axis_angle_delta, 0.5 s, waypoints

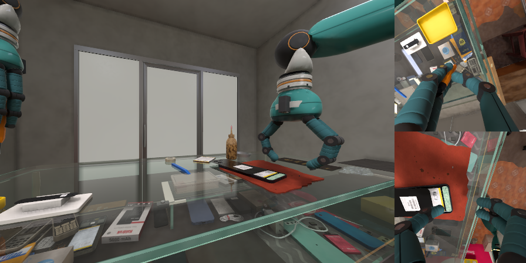R 372 -325 48, 0 2 -100, -99 -17 -1, 56, tips 0 -37 135, 12 36 137, -12 36 136. L 577 233 143, -6 -5 -100, 50 86 -7, 0, tips 0 -7 136, 12 -22 156, -12 -15 155. Base. Head -22 0. Camera 192 -34 112, 92 -38 0, -38 -92 0

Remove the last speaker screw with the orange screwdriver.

right position: -0.5 -2.3 0.1; rotation: -0.82 -0.57 -0.08 0.1; gripper: 5.6; thumb: 0.0 0.0 0.0; index: 0.0 -0.1 0.0; middle: 0.0 0.0 0.0
left position: -0.1 -0.1 0.1; rotation: 0.59 -0.80 -0.10 0.1; thumb: 0.0 -0.1 -0.1; index: 0.0 0.5 -0.1; middle: 0.0 0.1 0.0
base: 0.4 2.2 0.0
